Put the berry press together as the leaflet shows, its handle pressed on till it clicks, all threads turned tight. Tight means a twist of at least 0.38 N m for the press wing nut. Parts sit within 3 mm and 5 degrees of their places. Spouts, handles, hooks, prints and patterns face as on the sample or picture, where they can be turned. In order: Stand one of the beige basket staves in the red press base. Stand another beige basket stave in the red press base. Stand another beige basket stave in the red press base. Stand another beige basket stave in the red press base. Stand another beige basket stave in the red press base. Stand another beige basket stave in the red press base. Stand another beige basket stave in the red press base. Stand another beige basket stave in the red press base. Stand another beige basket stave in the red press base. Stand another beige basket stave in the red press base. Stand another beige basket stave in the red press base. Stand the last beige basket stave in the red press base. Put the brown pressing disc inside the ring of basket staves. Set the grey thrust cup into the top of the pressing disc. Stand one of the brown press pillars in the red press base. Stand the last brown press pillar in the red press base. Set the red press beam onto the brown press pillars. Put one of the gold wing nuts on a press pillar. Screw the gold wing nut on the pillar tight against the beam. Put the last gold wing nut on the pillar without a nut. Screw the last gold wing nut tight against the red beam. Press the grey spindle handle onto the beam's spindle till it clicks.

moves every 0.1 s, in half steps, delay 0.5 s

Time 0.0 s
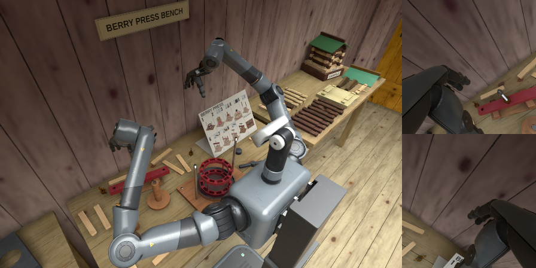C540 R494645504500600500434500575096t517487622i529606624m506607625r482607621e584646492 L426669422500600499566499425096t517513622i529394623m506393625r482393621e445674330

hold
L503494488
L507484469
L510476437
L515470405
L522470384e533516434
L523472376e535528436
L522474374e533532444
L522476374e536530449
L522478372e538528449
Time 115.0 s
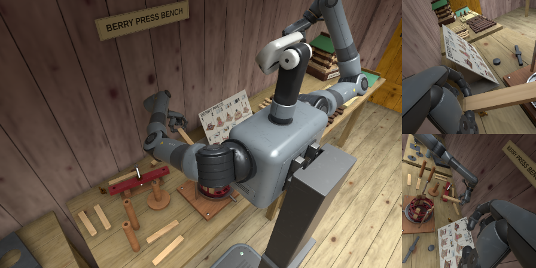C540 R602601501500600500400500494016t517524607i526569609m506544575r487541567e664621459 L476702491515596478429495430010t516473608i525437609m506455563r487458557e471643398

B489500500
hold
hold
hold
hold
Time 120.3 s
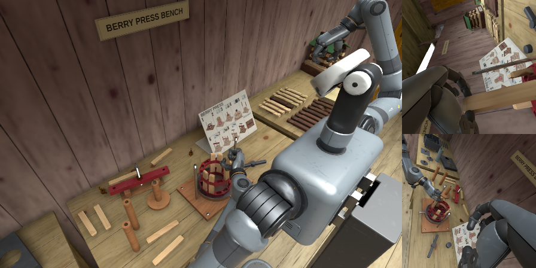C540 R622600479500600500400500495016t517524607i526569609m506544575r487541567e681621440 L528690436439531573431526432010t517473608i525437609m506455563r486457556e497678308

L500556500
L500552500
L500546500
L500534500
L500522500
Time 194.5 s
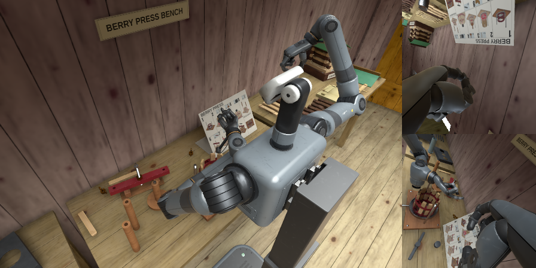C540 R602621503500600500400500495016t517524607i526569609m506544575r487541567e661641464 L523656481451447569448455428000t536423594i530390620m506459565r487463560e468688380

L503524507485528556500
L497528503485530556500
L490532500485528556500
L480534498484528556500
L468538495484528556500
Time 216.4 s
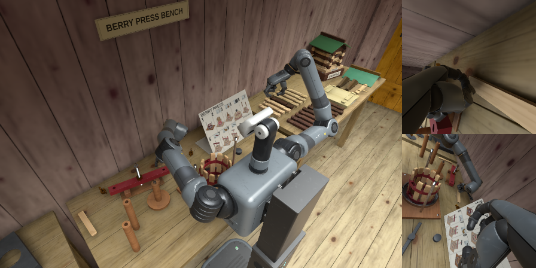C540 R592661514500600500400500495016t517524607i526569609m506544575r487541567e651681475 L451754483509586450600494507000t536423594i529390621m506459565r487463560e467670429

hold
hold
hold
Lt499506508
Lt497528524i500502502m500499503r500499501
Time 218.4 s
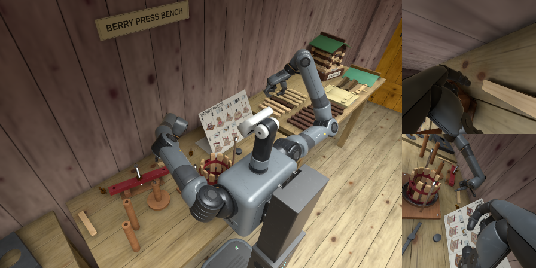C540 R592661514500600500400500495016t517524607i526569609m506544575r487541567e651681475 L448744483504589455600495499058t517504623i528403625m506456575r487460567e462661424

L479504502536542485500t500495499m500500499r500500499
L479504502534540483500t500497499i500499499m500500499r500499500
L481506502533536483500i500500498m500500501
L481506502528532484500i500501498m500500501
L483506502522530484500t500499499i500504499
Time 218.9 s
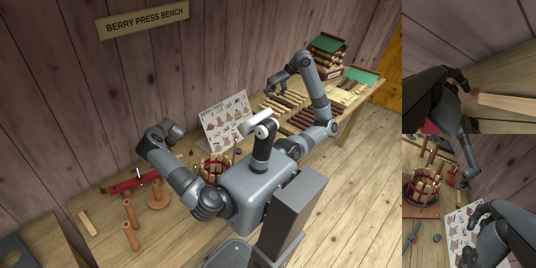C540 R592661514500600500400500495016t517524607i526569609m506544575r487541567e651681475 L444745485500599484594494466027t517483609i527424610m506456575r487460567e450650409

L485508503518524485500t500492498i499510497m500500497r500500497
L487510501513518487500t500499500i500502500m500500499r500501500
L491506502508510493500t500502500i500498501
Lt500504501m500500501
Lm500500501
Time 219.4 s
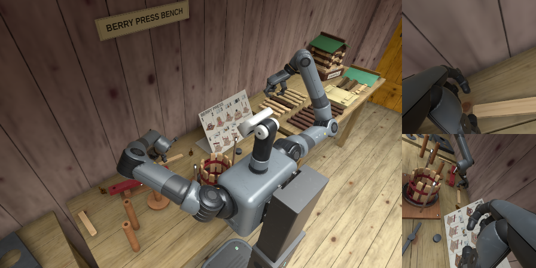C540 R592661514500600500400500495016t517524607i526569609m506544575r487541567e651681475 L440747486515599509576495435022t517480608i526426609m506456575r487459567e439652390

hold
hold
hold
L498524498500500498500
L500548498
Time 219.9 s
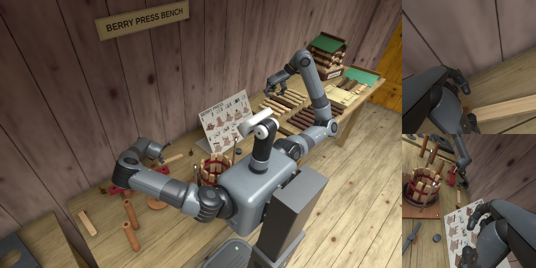C540 R592661514500600500400500495016t517524607i526569609m506544575r487541567e651681475 L438748487521597514570495429021t517480608i526428609m506456574r487460567e437656386

L500552498
L498542500
L500536500
L500528500
L500516500
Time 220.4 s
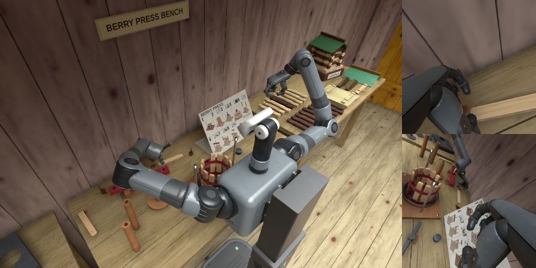C540 R592661513500600500400500495016t517524607i526569609m506544575r487541567e651681475 L438753486522597514570495429022t517480608i526428609m506456575r487460567e436659387

hold
hold
Lt500497500i500502501
Lt500495500i500505500
hold
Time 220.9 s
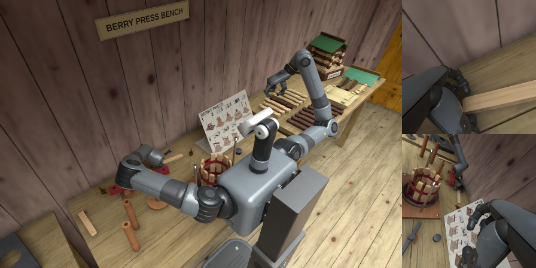C540 R592661514500600500400500495016t517524607i526569609m506544575r487541567e651681475 L438762487522597514570495429021t517480608i526428609m506456575r487460567e436663390

Lt500497500i500505500
Li500505500
Lt500498500i500505500
Lt500498500i500505500
Lt500499499i500502499r500500499
Lt501493497i500507496m500500497r500500498
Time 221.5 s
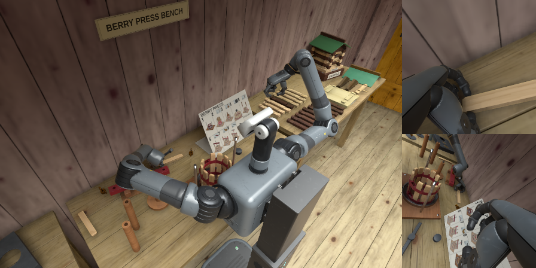C540 R592661514500600500400500495016t517524607i526569609m506544575r487541567e651681475 L438762487522597514570495429015t517476608i526432609m506456575r487460567e436663390

Lt501487495i499512493r500500497
Lt502486495i499512493m500500497r500500497
Lt502485494i499515492m500500497r500500497
Lm500500497r500500497
Lt502485494m500500497r500500497
Lm500500497r500500497
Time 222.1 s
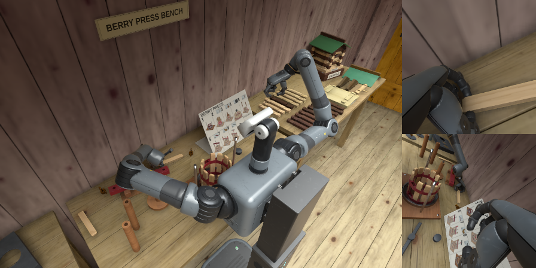C540 R592661514500600500400500495016t517524607i526569609m506544575r487541567e651681475 L438762487522597514570495429011t517474607i525437609m506456573r487460565e437663390

L500496500
L500478500m500500497r500499498e501482494
L502454498500500498500e501470486
L512424501499494494500
L525400499497486487500m500499498r500499499
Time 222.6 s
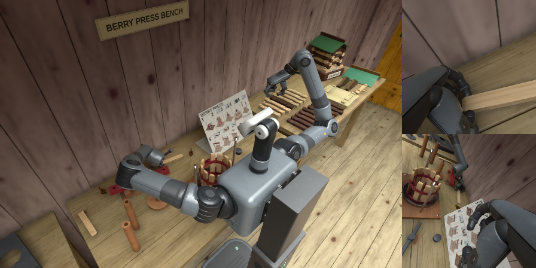C540 R592661514500600500400500495016t517524607i526569609m506544575r487541567e651681475 L438762487522597514570495429010t517473608i525437609m506456568r487460560e436663390

L537392500493478478500
L548394498490470471500
L560396499487464468500r500499499
L568400497483462466500e516460502
L575404492480460463500e519460506
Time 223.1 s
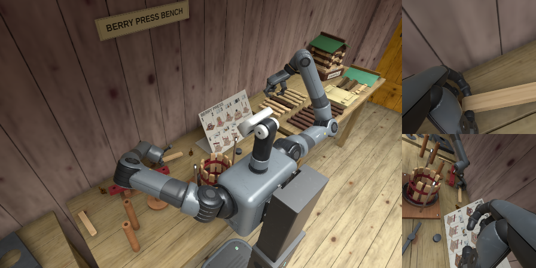C540 R592661514500600500400500495016t517524607i526569609m506544575r487541567e651681475 L440749487524596515572492431010t516473608i525437609m506456565r487459558e437655386

L581408487478458462500e520462511
L584412484474456461500
L586416480469458462500
L589422477467460464500
L592426473463460465500
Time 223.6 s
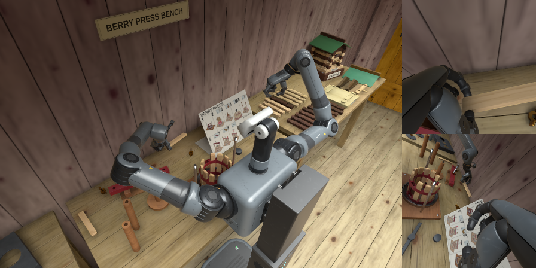C540 R592661514500600500400500495016t517524607i526569609m506544575r487541567e651681475 L456721486545588515584464458010t516473608i525437609m506455563r486457557e440644384

L593432467460462469500e525476526
L592436463456464470500e525476524
L591440461453466471500e523482526
L587442458451468473500e521488525
L586446454448470476500e519492525
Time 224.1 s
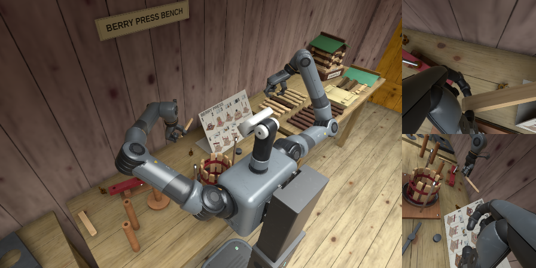C540 R592661514500600500400500495016t517524607i526569609m506544575r487541567e651681475 L480698481566573516573432505010t516473608i525437609m506455563r486457557e446636388

L583450451446474478500e517494524
L581456450443478479500e517496524
L575460449441482481500e515498524
L569464448438486484500e513502523
L563470448438490486500e511506525
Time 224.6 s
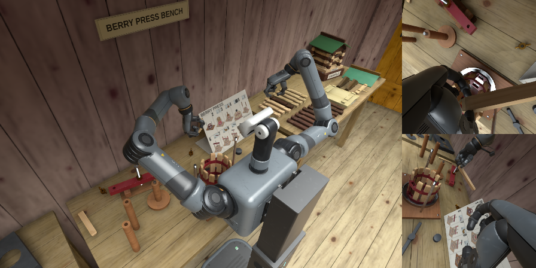C540 R592661514500600500400500495016t517524607i526569609m506544575r487541567e651681475 L504680470579561512545430555010t516473608i525437609m506455563r486457557e452631394

L554480451437494488500e509512525
L547490453439498489500e505516524
L538502459445500490500e503520525
L526514465452504494500e503522525
L519536471458506495500e502528529
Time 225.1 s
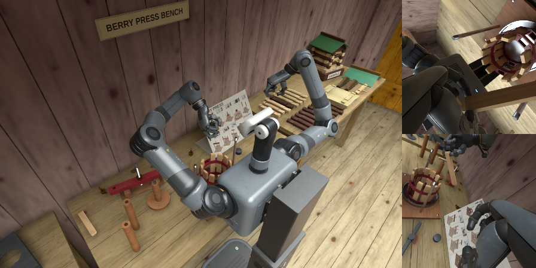C540 R592661514500600500400500495016t517524607i526569609m506544575r487541567e651681475 L525668455586550497523466591010t516473608i525437609m506455563r486457557e456630400

L513556478466506497500
L507568487478504497500
L501570494490502498500
L500558498e500524516
L500542500t504485494
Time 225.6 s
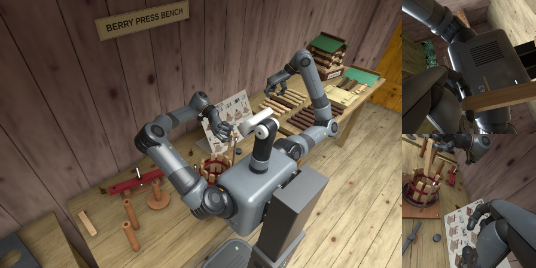C540 R592661514500600500400500495016t517524607i526569609m506544575r487541567e651681475 L536668443590537475522513597010t516473608i525437609m506455563r486457557e458636407

L500522500
L500508500
hold
hold
hold
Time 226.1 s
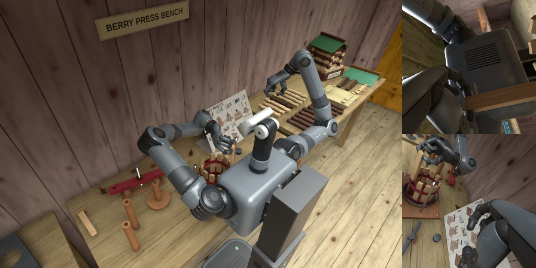C540 R592661514500600500400500495016t517524607i526569609m506544575r487541567e651681475 L537684441590530467525527593010t516473608i525437609m506455563r486457557e457644413

L500502502
L499504506
L498506510
L498506510
L498508508
L499508504
L500508502
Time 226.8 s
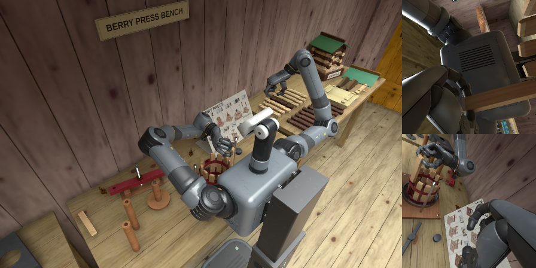C540 R592661514500600500400500495016t517524607i526569609m506544575r487541567e651681475 L537686441589531468525526593010t517473608i525437609m506455563r486457557e457645413

L500510500
L500512500
L500510500
hold
hold
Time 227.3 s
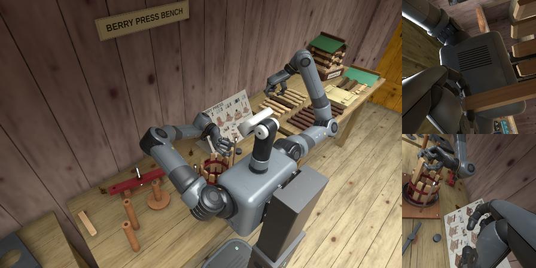C540 R592661514500600500400500495016t517524607i526569609m506544575r487541567e651681475 L537688443589531468525526593010t517473608i525437609m506455563r486457557e458647415

hold
L502508492506504499500
L501516486510506500500
L501524486510506500500
L500530490508504500500e502502502
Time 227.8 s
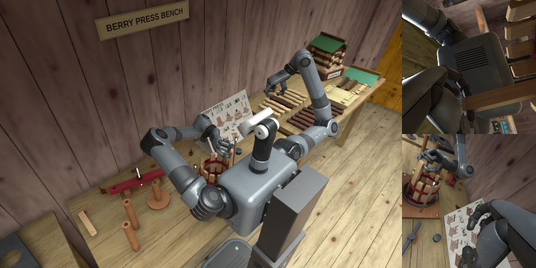C540 R592661514500600500400500495016t517524607i526569609m506544575r487541567e651681475 L537691443589531468525526593010t517473608i525437609m506455563r486457557e457648415

L499540496
L500546498
L500550500
L500548500
L500544500e504518511
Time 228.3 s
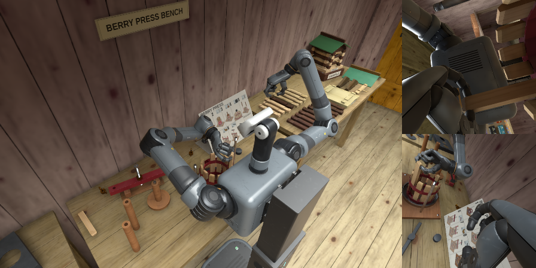C540 R592661514500600500400500495016t517524607i526569609m506544575r487541567e651681475 L537696441588533466529520594010t517473608i525437609m506455563r486457557e457648416

L500536500
L500520500
hold
hold
hold
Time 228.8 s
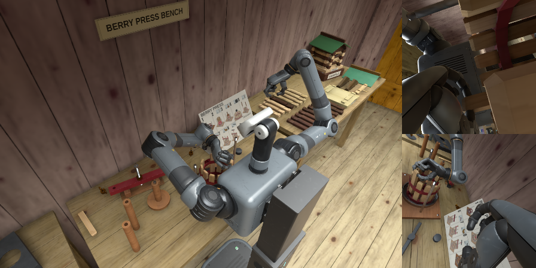C540 R592661514500600500400500495016t517524607i526569609m506544575r487541567e651681475 L537709440588533466529519594010t517473608i525437609m506455563r486457557e458655419

Lt501492497i499508496
Lt501500500i500501500
Lt500501500i500499500
Lt500502500i500498500
Lt500503500i500498499
Lt500503500i500498500
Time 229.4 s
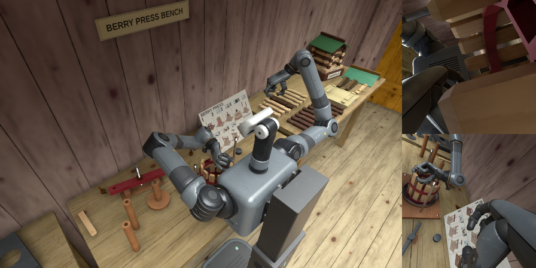C540 R592661514500600500400500495016t517524607i526569609m506544575r487541567e651681475 L537711440588533466529519594010t517473608i525437609m506455563r486457557e458656419

Lt500503500i500498500
Lt500501500i500497500m500501505r500501504
Lt500499500i500498500m500500506r500502506
Lm500500506r500502507
Lm500500506r500501505
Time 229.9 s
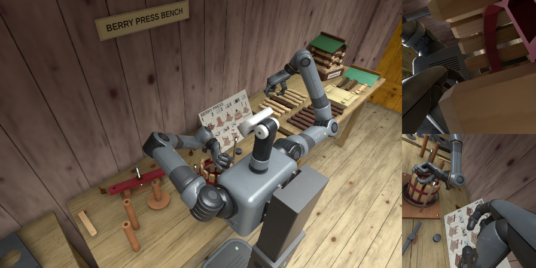C540 R592661514500600500400500495016t517524607i526569609m506544575r487541567e651681475 L537711440588533466529519594015t517476608i526434609m506455563r486457557e458656419

Lm500501505r500500504
hold
Lm500500502
hold
L500492500
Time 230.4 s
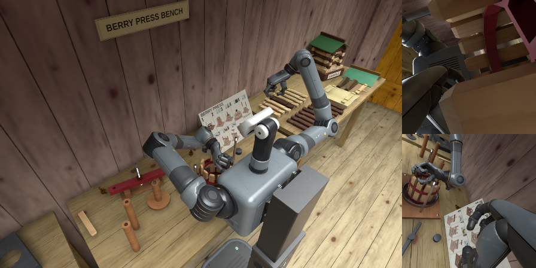C540 R592661514500600500400500495016t517524607i526569609m506544575r487541567e651681475 L537711440588533466529519594016t517476608i526431609m506456571r487460564e458656419

L500476500
L500460498
L500446498
L498438500e500464484
L498432500e503460484
L500444500
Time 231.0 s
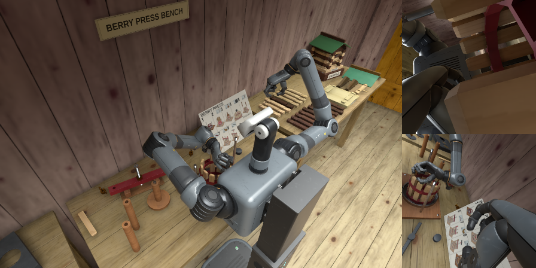C540 R592661514500600500400500495016t517524607i526569609m506544575r487541567e651681475 L537709440588533466529519594016t517476608i526431609m506456575r487459566e458655419

L500472498
hold
hold
hold
hold
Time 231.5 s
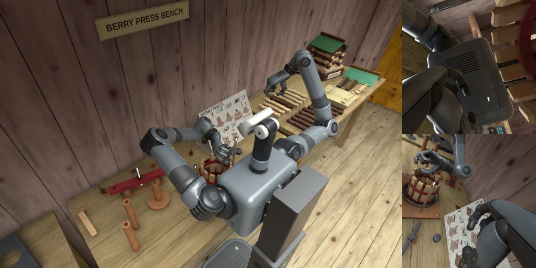C540 R592661514500600500400500495016t517524607i526569609m506544575r487541567e651681475 L537693440588533466529519594016t517476608i526431609m506456575r487459566e457646415

hold
L502502500
hold
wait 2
B496500500
B484500500
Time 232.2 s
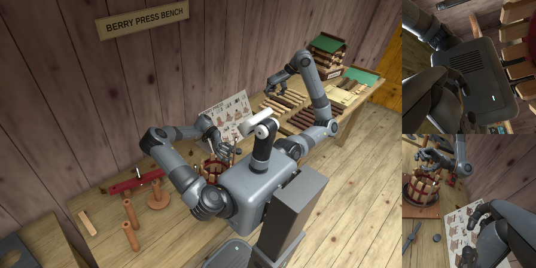C540 R592661514500600500400500495016t517524607i526569609m506544575r487541567e651681475 L537692440588533466529519594016t517476608i526431609m506456575r487459566e457646415

B469500500
B456500500
B450500499
B451500499
B460500500
